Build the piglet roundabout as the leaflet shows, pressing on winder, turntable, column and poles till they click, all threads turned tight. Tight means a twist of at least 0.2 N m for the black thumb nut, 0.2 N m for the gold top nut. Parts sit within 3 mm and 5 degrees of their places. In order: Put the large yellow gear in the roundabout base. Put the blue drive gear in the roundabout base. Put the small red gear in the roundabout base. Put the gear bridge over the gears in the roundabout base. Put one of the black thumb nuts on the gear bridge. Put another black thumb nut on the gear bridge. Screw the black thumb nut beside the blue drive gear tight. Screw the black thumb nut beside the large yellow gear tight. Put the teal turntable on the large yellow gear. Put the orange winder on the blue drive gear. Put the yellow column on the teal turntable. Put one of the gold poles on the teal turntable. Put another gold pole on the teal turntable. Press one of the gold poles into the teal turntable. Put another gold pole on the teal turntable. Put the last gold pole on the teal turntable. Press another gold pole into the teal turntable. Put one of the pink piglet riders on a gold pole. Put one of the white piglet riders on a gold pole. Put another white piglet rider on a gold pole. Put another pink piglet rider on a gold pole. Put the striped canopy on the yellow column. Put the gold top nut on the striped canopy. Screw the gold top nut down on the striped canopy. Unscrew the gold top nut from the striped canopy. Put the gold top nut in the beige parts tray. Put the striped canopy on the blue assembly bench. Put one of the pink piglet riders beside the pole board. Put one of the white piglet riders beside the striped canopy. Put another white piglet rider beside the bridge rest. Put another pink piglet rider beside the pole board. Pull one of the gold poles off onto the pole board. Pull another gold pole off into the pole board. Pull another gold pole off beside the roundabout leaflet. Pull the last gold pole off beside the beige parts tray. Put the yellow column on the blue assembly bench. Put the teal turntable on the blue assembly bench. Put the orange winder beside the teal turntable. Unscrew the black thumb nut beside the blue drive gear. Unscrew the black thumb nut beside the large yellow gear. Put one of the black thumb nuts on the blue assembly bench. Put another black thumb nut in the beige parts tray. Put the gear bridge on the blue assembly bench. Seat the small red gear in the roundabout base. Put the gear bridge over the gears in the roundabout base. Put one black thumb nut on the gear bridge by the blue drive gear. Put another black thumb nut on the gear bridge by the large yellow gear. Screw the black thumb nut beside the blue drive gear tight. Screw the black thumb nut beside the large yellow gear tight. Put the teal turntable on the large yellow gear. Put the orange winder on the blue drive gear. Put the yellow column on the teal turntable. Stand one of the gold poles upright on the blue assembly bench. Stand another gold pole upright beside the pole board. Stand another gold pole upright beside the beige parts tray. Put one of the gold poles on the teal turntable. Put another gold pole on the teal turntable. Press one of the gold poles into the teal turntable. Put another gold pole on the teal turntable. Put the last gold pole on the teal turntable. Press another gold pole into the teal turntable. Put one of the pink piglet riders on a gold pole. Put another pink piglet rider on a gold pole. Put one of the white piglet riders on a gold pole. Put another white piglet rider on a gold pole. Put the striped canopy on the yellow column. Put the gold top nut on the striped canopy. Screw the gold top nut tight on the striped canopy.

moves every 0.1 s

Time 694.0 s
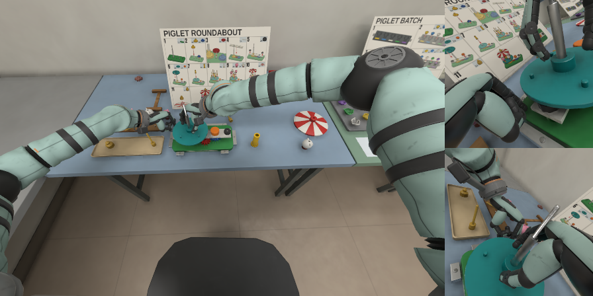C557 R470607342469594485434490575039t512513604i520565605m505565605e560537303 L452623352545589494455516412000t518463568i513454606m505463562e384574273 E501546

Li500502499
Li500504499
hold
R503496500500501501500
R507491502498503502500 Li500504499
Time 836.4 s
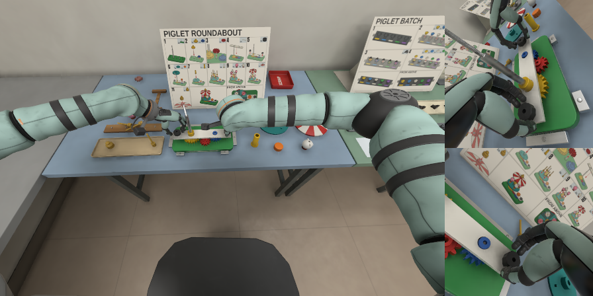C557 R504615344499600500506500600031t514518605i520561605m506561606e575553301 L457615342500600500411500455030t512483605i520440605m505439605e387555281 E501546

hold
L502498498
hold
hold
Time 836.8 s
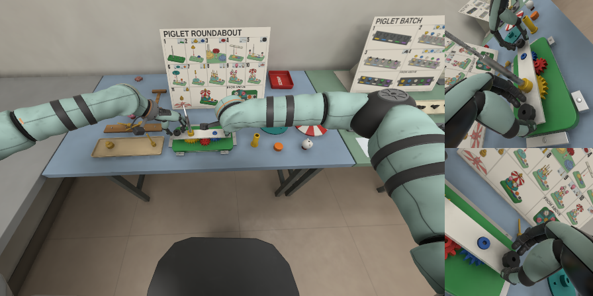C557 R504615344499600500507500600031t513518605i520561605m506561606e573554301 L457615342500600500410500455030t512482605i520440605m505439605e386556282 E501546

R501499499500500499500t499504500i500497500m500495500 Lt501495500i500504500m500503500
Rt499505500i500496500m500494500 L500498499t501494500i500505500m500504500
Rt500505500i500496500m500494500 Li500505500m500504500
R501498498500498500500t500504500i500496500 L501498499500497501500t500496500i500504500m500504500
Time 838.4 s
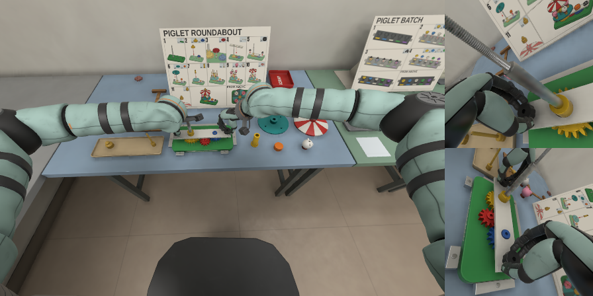C557 R504615344500600500419500559019t516524604i520556605m504555605e586552297 L457615342500600500551500414019t512477604i520445605m505445605e401556293 E501546

R500498499
hold
hold
L501498499500503500500t502491498i499504499m500503499
L501498499500509500500t501498500i500501500m500501500
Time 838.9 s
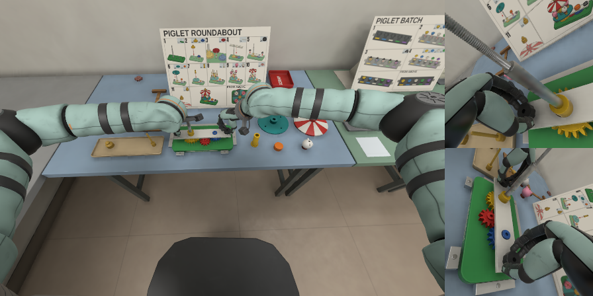C557 R504615344500600500419500559019t515524604i520555605m504555605e586552297 L457615342501600500550500413020t512477604i520445605m505445605e401557293 E501546

Rt492511496i500497499m501493497 L501498499499526500500t500501500i500499500m500499500
L500498499499543500500t500501500i500499500m500498500
L500498499500551500500t500502500i500498500m500498500
L500499499500553500500t500502500i500497500m500498500
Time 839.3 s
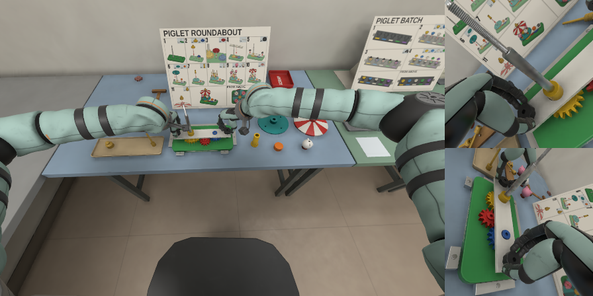C557 R504615344500600500419500559019t514523604i520555605m505555605e586553297 L457615342500600499496499400024t513479604i520443605m505442605e391556285 E501546

L500499499500552499500t499503500i500497500m500498500
L500499499500551499500i500497500
L500498499500549499500t500502500m500498500
L500497500500547499500
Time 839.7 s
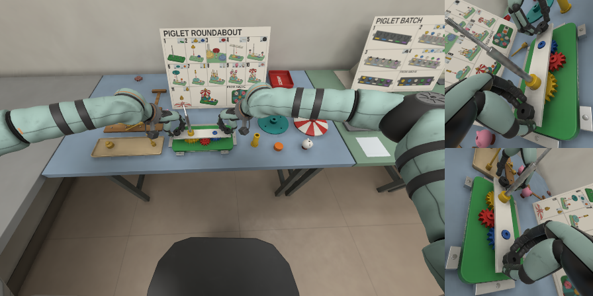C557 R504615344500600500420500559020t514523604i520555605m505555605e586553297 L457615342498600500427498432029t512482604i520440605m505440605e386553281 E501546

L501497500500533498500
L501498499500514498500
hold
L501498499499500500500
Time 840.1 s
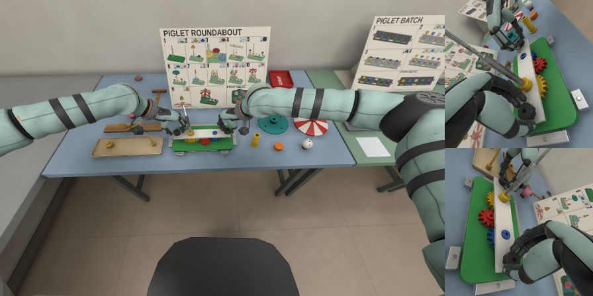C557 R504615344501600500420500559020t514523604i520555604m506555605e586552297 L457615342500600500410500456030t512482604i520440606m505439605e387554282 E501546

hold
Lt500498500i500502500
Lt500494500i500506500m500504500
hold
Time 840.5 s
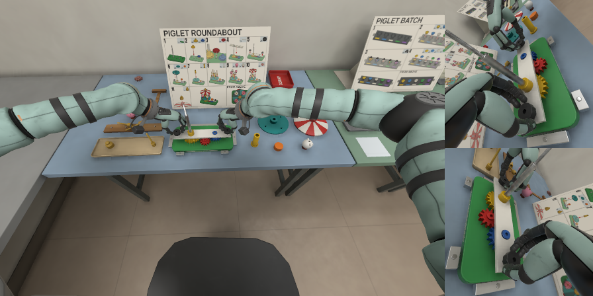C557 R504615344501600500420500559020t514523604i520555604m506555605e586552297 L457615343500600500410500456025t512479605i521443606m505441605e387554282 E501546

Lt500495500m500504500
Lt500499500m501500500
L501499499500486501500t501494499i499503499m500501500
L501499499500466501500t501490497i499505498m500503499
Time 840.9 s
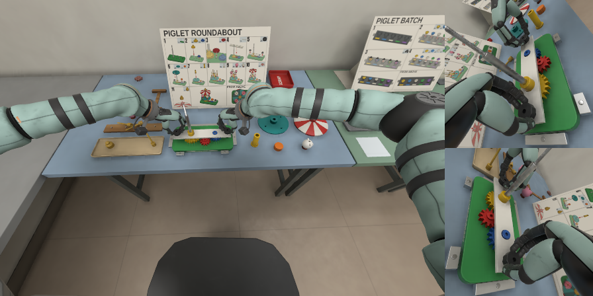C557 R504615344501600500420500559020t514523604i520555604m506555605e586553297 L457615342499600499418498442022t512478605i520445605m505443605e387553282 E501546

L501499498500456500500t502486496i499507498m500505498
L501499498501452500500
L502498500501450500500t503487497i498508498m500506498
L502498500501448500500t503488497
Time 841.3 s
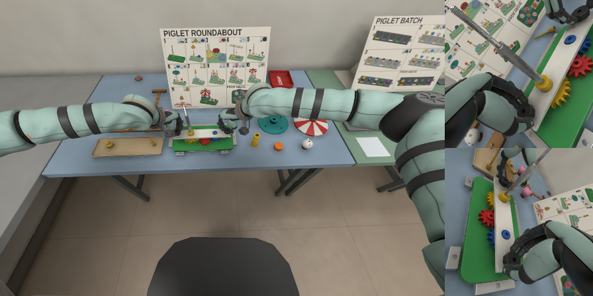C557 R504615344501600500420500559020t514523604i520555604m506555605e586553297 L457615342500600499478499402019t511477604i520445605m506444605e388553283 E501546

L501498500501446500500
L501498500501445500500e534505527
L501497499501452501500
L501497499500473502500
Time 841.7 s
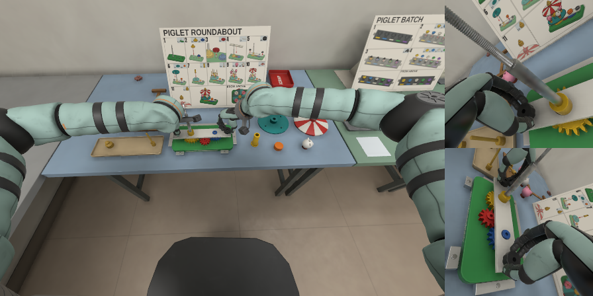C557 R504614344500600500420500559020t514523604i520555604m506555605e586552297 L457614342501600501549500413019t512477604i520446605m505444605e399555292 E501546

L501498499
hold
Lm500504499
Lt502493498i500504499m500502499
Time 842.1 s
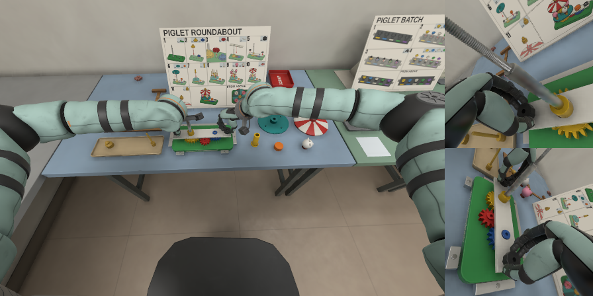C557 R504614344500600500420500559020t514523604i520555604m506555605e586552297 L457614342500600500551500414019t512477604i520445605m505444605e401554294 E501546

L501499499500503500500t500498500i500501500m500501500
L501499499500512500500t500501500i500499500m500499500
L500499499500530500500t500501500i499498500m500499500
L500499499500545500500t501502500i500498500m500498500
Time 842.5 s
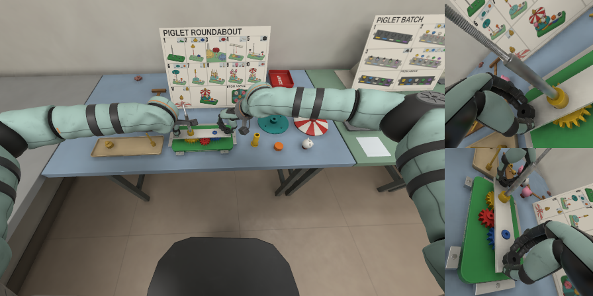C557 R504614344500600500419500559020t514523604i520555604m506555605e586552297 L457615342500600499521499402023t511479605i520444605m505443605e396555290 E501546

L500498499500551500500t500502500i500497500m500497500
L500498499500553500500t500503500i500497500m500497500e477490480
L500499498499552499500t500503500i500497500
L500499499499551499500t501502500
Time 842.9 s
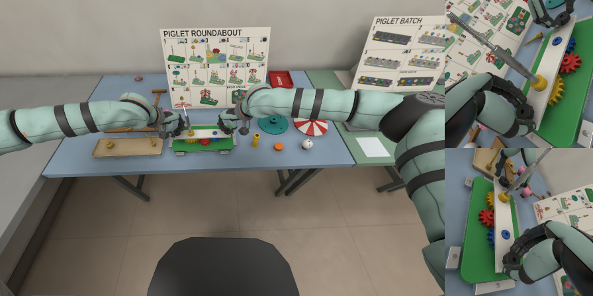C557 R504615344501600500419500559020t514523604i520555604m506555605e586553297 L457615342498600498445498416029t512482605i520440605m505440605e387552282 E501546

L499498500500549499500i500498500
L500497501500545498500i500499500
L501497500500529498500
L502497499500511499500
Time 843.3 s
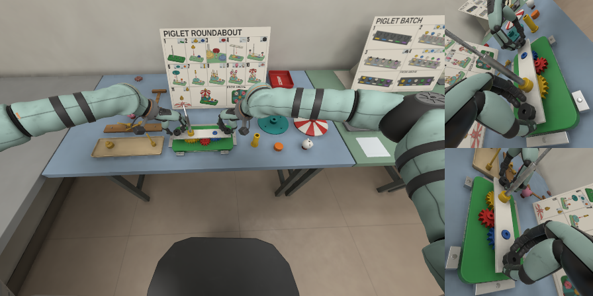C557 R504615344501600500419500559020t514523604i520555604m506555605e586553297 L457615343500600500410500456030t512482605i520439605m505439605e387552282 E501546

L501498499
hold
Lt500497500i500503500m500502500
L500498499500500499500t500495500i500505500m500504500
Lt500495500i500505500m500504500
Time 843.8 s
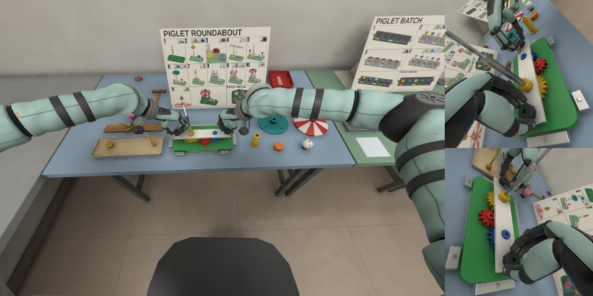C557 R504615344501600500419500559020t514523604i520555604m506555605e586553297 L457615343500600500410500456025t513479605i520442605m505442605e387552283 E501546

Lt500495500i500504500m500504500
L501499499500498500500t500497499i500501499m501500500
L501499499500482501500t501492498i499504499m500502499
L500499498500465501500t501487496i499506498m500504498
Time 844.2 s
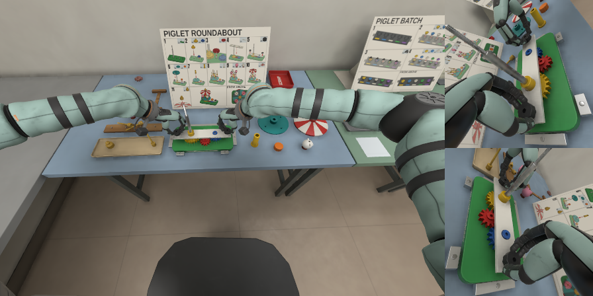C557 R504615344501600500419500559020t514523604i520555604m506555605e586553297 L457615343499600499420499440021t512478604i520444605m506444605e387551282 E501546

L501499498500456500500e498502498
L502499499501451500500t504487497i499507498m500506498
L501498500501448500500
L501497501501446500500t506489497
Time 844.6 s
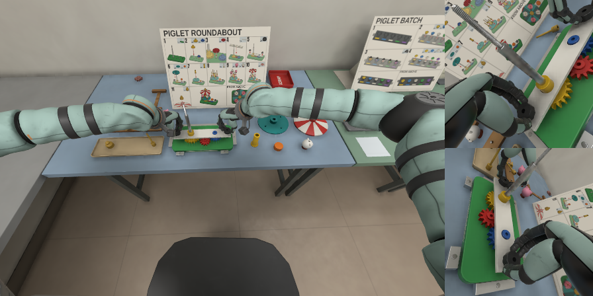C557 R504615344501600500419500559020t513523604i520555604m506555605e586553297 L457615342501600499482499402019t508476604i521445605m506444605e388553283 E501546

L501498500501445501500t508488497m499506498
L502498499501445501500
L503497499501456501500t512488497i498507498m499503499
Ri499499500m500494498 L504497500501478502500t514488497
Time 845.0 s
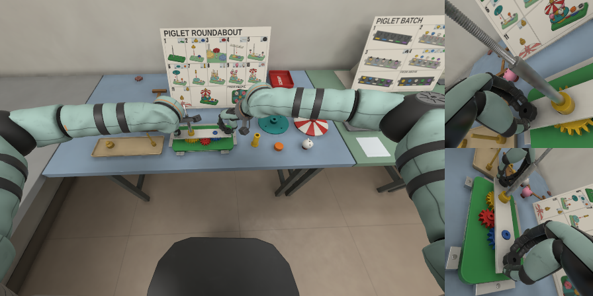C557 R504615344501600500419500559020t513523604i520555604m506555605e586552297 L457615342501600501549500413017t506475603i520445605m505446604e399556292 E501546

L503498500500494502500
hold
hold
L503498500500502500500t507493499i499504499m500501500
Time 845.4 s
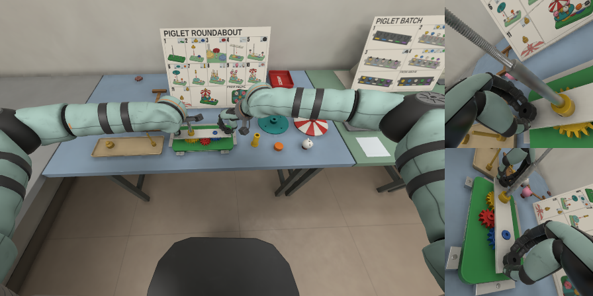C557 R504615344501600500419500559020t513523604i519555605m506556605e586553298 L457615343500600501550501414017t507476603i520445605m505446604e401556293 E501546

L503498500500508500500t501499500i500501500m500501500
L502498500499526500500t500501500i500499500m500499500
L502498500499544500500t500502500i500498500m500498500
L501499499500551500500t501501500i500497500m500498500
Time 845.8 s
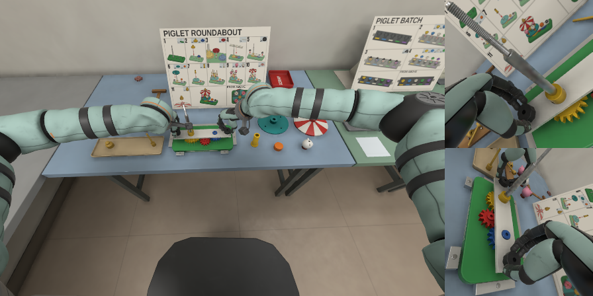C557 R504615344500600500419500559020t513523604i520555605m506556605e586553297 L457615343500600500506500400022t506479604i520443605m504444604e394556288 E501546

L500499498500553500500t501502500i500497500m500498500
L500499498499552500500m500497500e483487486
L500499499499551500500
L500498500500550499500
